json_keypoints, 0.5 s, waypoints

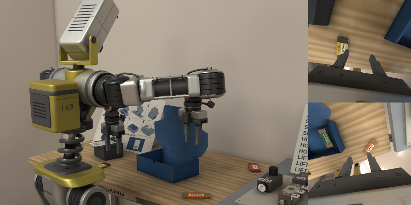R 381 -246 203, 0 0 -100, -4 -100 0, 44. L 319 181 95, 0 -1 -100, 8 -100 1, 62. Base. Camera -778 -1269 617, 67 72 -17, 73 -69 -2
{"right": {"points": [381.0, -246.2, 322.8, 382.4, -213.8, 202.8, 379.7, -278.2, 202.7]}, "left": {"points": [318.4, 181.4, 215.4, 322.0, 139.5, 95.7, 315.8, 221.5, 95.1]}, "base": [0.0, 0.0, 0.000]}

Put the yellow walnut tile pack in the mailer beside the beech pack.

{"left": {"points": [281.7, 248.0, 208.7, 286.1, 207.0, 88.7, 276.7, 288.7, 88.7]}}
